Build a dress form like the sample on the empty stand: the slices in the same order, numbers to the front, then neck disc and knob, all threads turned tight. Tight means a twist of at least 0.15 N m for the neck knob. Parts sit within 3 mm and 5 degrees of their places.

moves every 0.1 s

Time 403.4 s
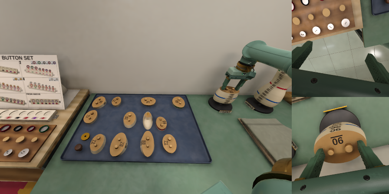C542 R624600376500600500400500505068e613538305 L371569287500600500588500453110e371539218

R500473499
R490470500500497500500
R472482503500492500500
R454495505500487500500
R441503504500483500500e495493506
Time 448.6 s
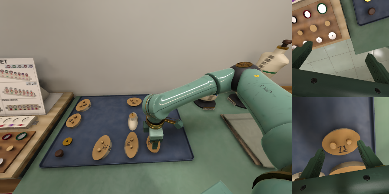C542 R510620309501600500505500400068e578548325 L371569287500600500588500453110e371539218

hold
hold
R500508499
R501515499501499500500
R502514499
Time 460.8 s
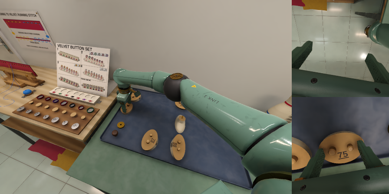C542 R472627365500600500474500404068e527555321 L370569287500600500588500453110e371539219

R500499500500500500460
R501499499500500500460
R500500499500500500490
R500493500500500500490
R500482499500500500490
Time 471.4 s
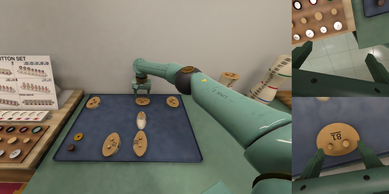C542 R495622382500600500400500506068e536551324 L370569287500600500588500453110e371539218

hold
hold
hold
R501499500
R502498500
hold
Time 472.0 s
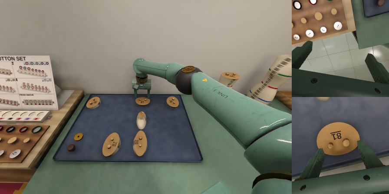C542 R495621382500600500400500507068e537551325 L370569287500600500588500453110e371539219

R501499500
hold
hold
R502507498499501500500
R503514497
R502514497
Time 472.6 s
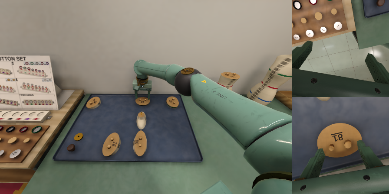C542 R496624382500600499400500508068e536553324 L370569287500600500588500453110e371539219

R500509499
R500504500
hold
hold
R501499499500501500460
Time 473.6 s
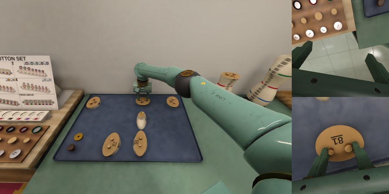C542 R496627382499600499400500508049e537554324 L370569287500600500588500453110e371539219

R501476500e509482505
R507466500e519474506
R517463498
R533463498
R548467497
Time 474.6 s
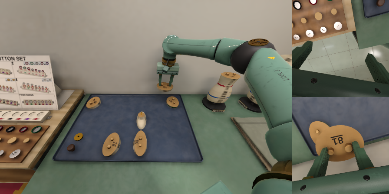C542 R532594380499600500400499507049e578531325 L370569287500600500588500453110e371539219

R556469497
R556469497
R556469497
R556468498499499500500
R555468498
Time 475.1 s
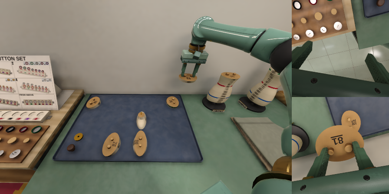C542 R561578379499600500400499505049e597527316 L370569287500600500588500453110e371539219

R556469498500499499500
R557471498
R559479497
R561489497
R563495497500499499500
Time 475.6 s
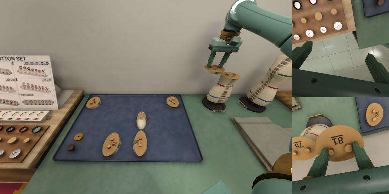C542 R588566378499600500400499505049e606526309 L370569287500600500588500453110e371539219

R562498497
R553499498
R540499498501500499500
R522499499
R508499499
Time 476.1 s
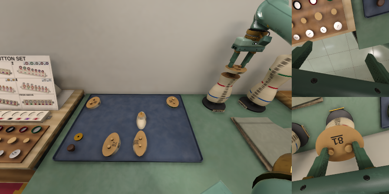C542 R615565377499600500400499503049e609528307 L370569287500600500588500453110e371539218

hold
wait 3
R500500499
hold
hold
hold
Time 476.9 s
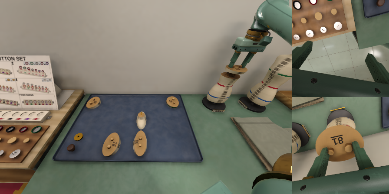C542 R615565377500600500400500503049e609528307 L370569287500600500588500453110e371539219

R501492510
R501484519
R499484520500499500500
R498491512e449491527
Re472497512
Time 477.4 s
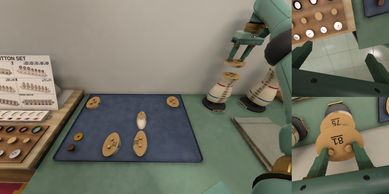C542 R615560384499600500400499503049e590523318 L371569287500600500588500453110e371539218

R501498500
hold
hold
hold
hold
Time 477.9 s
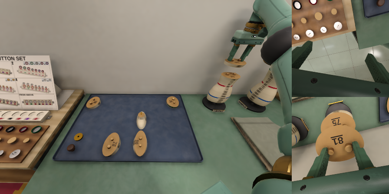C542 R615560384500600500400500503049e588523319 L370569287500600500588500453110e371539218

R501504496500500500504e528503487
R500509491
R499513487
R499511487
R498511489
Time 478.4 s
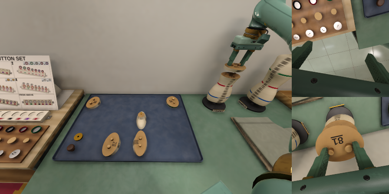C542 R615565379500600500400500503049e605526310 L370569287500600500588500453110e371539218

R499512492
R500513495
R500512497
R500510499
R500508500
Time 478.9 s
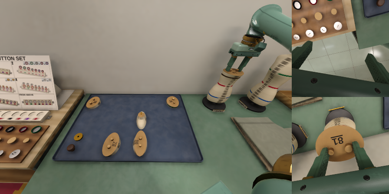C542 R615571378500600500400500503049e610529307 L370569287500600500588500453110e371539218

R500505500
R500502499
hold
hold
hold
R500499500500500500519
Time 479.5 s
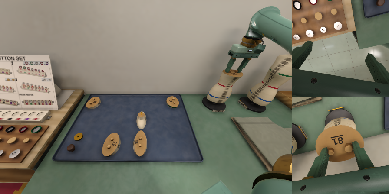C542 R615573378500600500400500503049e610530307 L370569287500600500588500453110e371539218

hold
hold
hold
R501492499
R501475499
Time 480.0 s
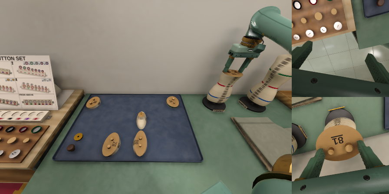C542 R615571378500600500400500503068e610530307 L370569287500600500588500453110e371539218

R491469500500496500500
R474480500500488500500
R458495501500480500500
R447504501500475500500
R442511501500472500500
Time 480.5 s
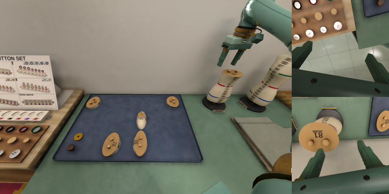C542 R599564378500600500403500477068e607527309 L370569287500600500588500453110e371539218

R442518501500471500500
R447529501500472500500
R456541501500472500500
R462548501500471501500e492517509
R464551500500471501500e490517510
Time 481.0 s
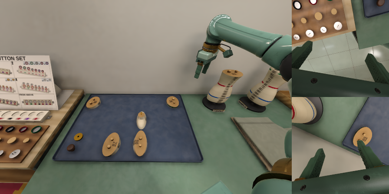C542 R573581379500600500428500431068e602533314 L370569287500600500588500453110e371539218

R463551500500472501500e486518512
R463551500500472501500
R463552500501471501500
R464552501501471501500
R469548501501473500500
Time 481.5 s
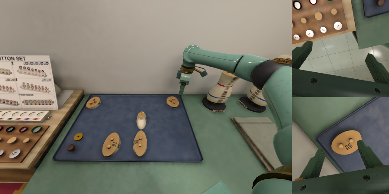C542 R553608379500600499473499404068e592544320 L370569287500600500588500453110e371539218

R478541500501475500500
R488529499501481501500
R496514500501491501500
hold
hold
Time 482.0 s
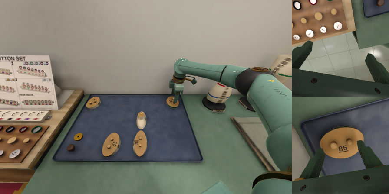C542 R547621379500600499499499400068e587551322 L370569287500600500588500453110e371539218

R501508498501499500500
R502516498
R502515499
R501509499
R500504499
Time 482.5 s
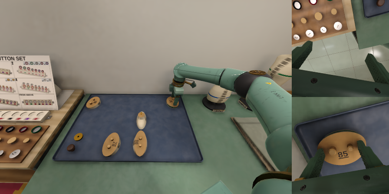C542 R547626379500600500500500400068e587553321 L370569287500600500588500453110e371539218

hold
hold
hold
R500499500500500500460
R500499500500500500460
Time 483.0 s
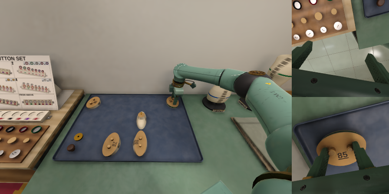C542 R547627379500600500500500400049e587554321 L370569287500600500588500453110e371539218

R500499500500500500460
R500500499500500500490
R500493499500500500490
R500482499500500500490e503488500
R502470500
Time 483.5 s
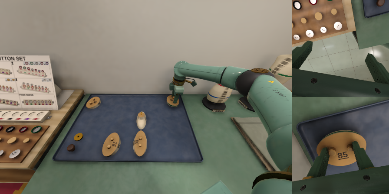C542 R547622379500600500500500400049e588552321 L370569287500600500588500453110e371539218

R507460500
R515454499500493500500
R526449499500481499500
R534446499500472499500
R537444499499470500500
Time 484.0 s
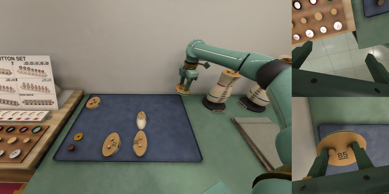C542 R557599379500600501524501403049e596542318 L370569287500600500588500453110e371539219

R536445498499469500500
R536445499500469499500
R536445499500469499500
R537445499500469500500
R542454498500469500500
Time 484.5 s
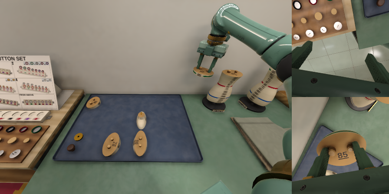C542 R579567379499600500576501435049e602534314 L370569287500600500588500453110e371539219

R552469498500469499500
R560483499500469499500
R564493499501470500500
R559498498501471500500
R548499498501473499500
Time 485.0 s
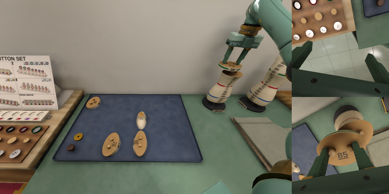C542 R607561378499600500598501480049e605532311 L370569287500600500588500453110e371539218

R531499499500481498500
R514500499500491499500
hold
hold
hold
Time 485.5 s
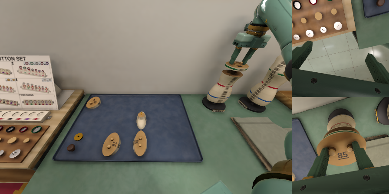C542 R615561378500600500600500497049e605532311 L370569287500600500588500453110e371539219

R501507500500500500504
R502514500500499500500e506505495
R502514500
R501510500
R499507500
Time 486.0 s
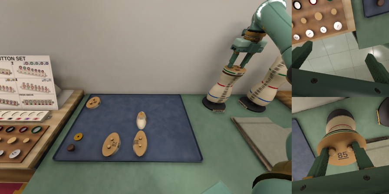C542 R615566378500600500600500498049e607534310 L370569287500600500588500453110e371539218

R499505500
R500504500
R501503499
hold
hold
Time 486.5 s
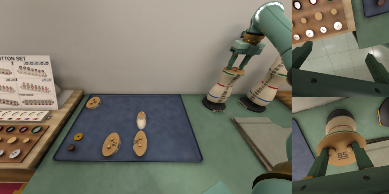C542 R615568378500600500600500498049e608535310 L370569287500600500588500453110e371539219

R500500500
hold
R500500500500500500519
hold
hold
R500500499
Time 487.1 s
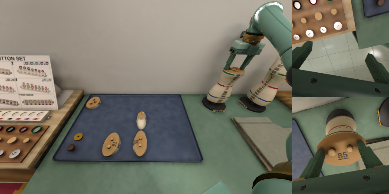C542 R615569378500600499600500498068e607535310 L370569287500600500588500453110e371539218

R500497499
R500482499
R497468499500501500500
R484473499500508500500
R470488499500516499500
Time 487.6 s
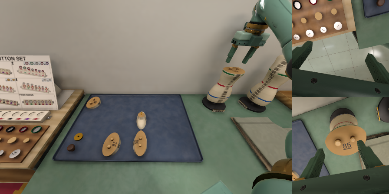C542 R612559378500600500600500493068e605531311 L370569287500600500588500453110e371539219

R459501499500522500500
R451506498500526500500
R448508498499527501500
R448511498499527501500
R453522498499527501500
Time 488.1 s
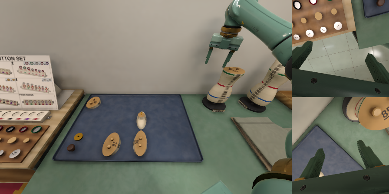C542 R585563377501600500584499445068e604531312 L370569287500600500588500453110e371539219

R459532498500527501500
R463538499500527501500
R465541499500527501500
R465542499500527501500
R466541499500527500500e490507507
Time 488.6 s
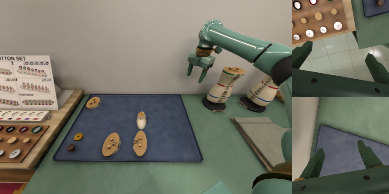C542 R567582377501600500551500414068e602537314 L370569287500600500588500453110e371539218

R466541499500527500500
R467540499500527501500
R472534499500525501500
R479525499500521501500
R489513499500512501500
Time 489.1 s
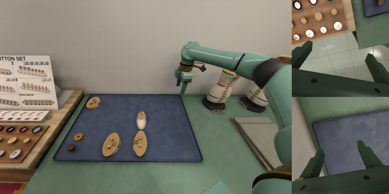C542 R552601377501600500507500400068e594542319 L370570287500600500588500453110e371539218

R497504499
hold
R500500499500500500500
hold
hold
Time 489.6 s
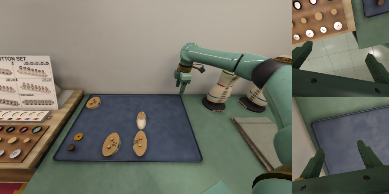C542 R551602377500600500504500400068e594542319 L370570287500600500588500453110e371539219

hold
B501501507
B503503520
B505506534
B506509547
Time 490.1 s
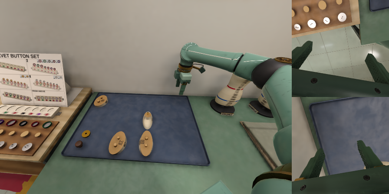C542 R551602377500600500504500400068e596542317 L370569287500600500588500453110e371539221

B508511558
B509512566
B510513571
B510514574
B510514574
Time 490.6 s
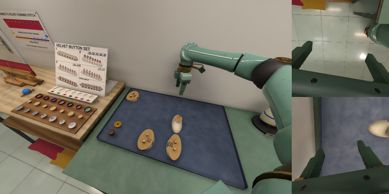C542 R551602377500600500504500400068e594542319 L370570287500600500588500453110e371539218

B510513571
B509512565
B508510555
B506508544
B504506531
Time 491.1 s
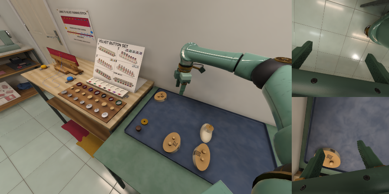C542 R551602377501600500504500400068e596542318 L370570287500600500588500453110e372540220

B502503516
hold
hold
hold
hold
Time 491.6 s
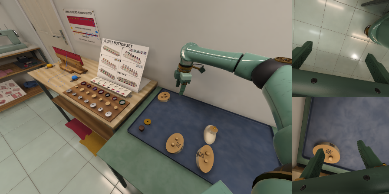C542 R551602377500600500504500400068e594542319 L370570287500600500588500453110e371540219

hold
hold
R492507507500509500500
R483515515500518500500
R476522521500524500500
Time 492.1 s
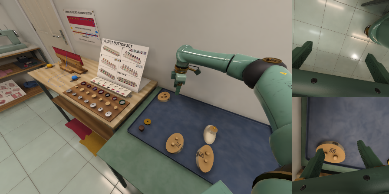C542 R546606381500600500487500401068e589543322 L370570287500600500588500453110e371539219

R473524524500527500500
R472525524500529500500
R474525523501529500500
R481525517501527500500
R488522510501523500500
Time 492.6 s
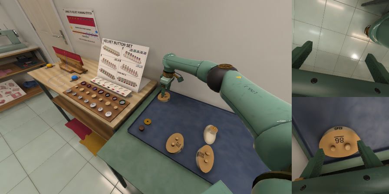C542 R535619391500600499444499417068e565551327 L370570287500600500588500453110e371539218

R495513505501513500500
R499503502501505500500
R500499500
hold
R500500500
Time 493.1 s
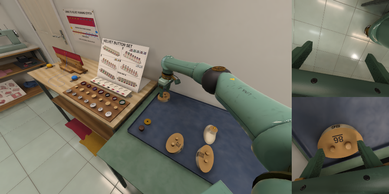C542 R533622392500600500434500425068e561553327 L370570287500600500588500453110e371539219

R498500501501500500500
R496502502
R497509502
R499515501
R500511500
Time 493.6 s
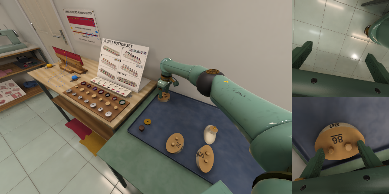C542 R532626393500600500434500425068e557555327 L370570287500600500588500453110e371540219

hold
hold
hold
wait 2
R500499500
R499499500
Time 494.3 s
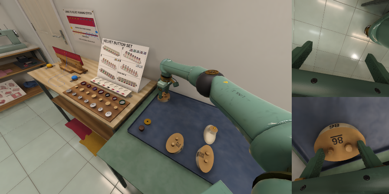C542 R532627393500600500434500425068e556556327 L370570287500600500588500453110e371540219

hold
hold
hold
R501499499500500500460
R500499500500500500460
R500499500501500500460
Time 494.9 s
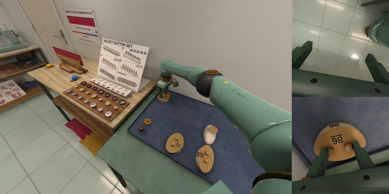C542 R532627393500600500434500425051e556556327 L370570287500600500588500453110e371540219

R500500499500500501490
R501494499500500500490
R501482500500500500490
R503471498
R505465494e524477501
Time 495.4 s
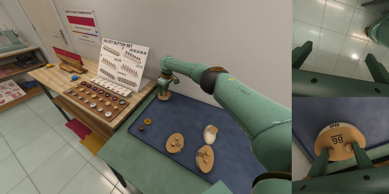C542 R532620393500600501434501425049e561552327 L370570287500600500588500453110e371539218

R513462488500502500500e536473498
R524462479499507500500
R532464472499511500500
R535464469498512500500
R535464469498512501500
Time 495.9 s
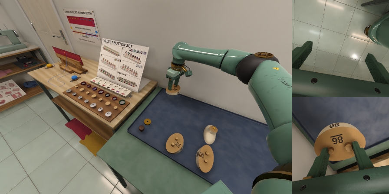C542 R543603384500600502426501433049e586539323 L370570287500600500588500453110e371540219

R534465469498513501500
R534465469499513500500
R535464470499512499500
R534464470498512500500
R534465469498513500500
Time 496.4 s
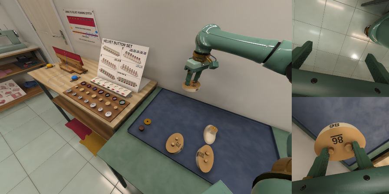C542 R561584368500600502413501451049e607533310 L370570287500600500588500453110e371540219

R531469472498512500500
R525474478499510500500
R516483486499508499500
R507492494
R502498498
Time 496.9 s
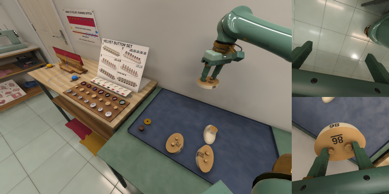C542 R573571357500600501405500468049e616532301 L370570287500600500588500453110e371540219

hold
hold
R500497499 L500496499e500494497
R500489499e500494500 L500489499e501481496
R500480499500500501500e499491500 L501481498e503472495
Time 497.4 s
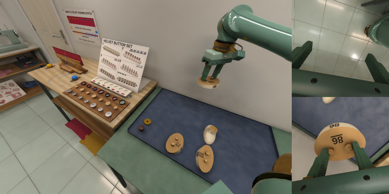C542 R573570357500600501405500468049e616532301 L370569287500600500588500453110e371537218

R500475498e498487500 L501475498501500500500e504468496
R501478499e498485500 L501477499e504472497
R500483500e498486500 L500482500e504478499
R499485501e498486500 L500485501e504479499
R499489500e498487500 L500490501e503481499
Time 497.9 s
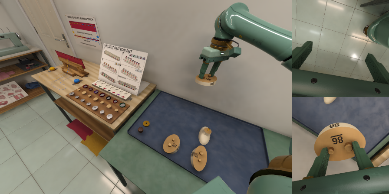C542 R572569361499600500405500468049e613534305 L369568291500600501588500453110e371532220

R500496500e499495500 L500496500500500500500e502489500
hold
L499500500
hold
hold
